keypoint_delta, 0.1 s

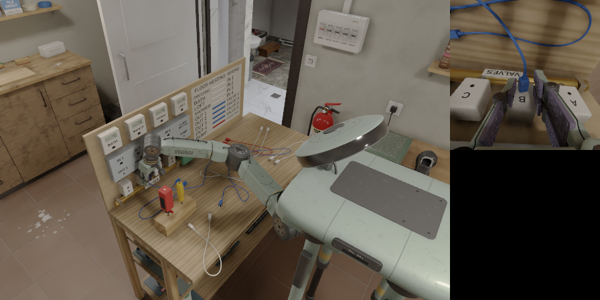R -348 1008 1064, -25 95 17, -55 1 -84, 27. Base. Camera 1919, 1 62 79, 100 -1 0

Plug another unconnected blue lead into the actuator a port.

R513478498509500502501500508 B500500500
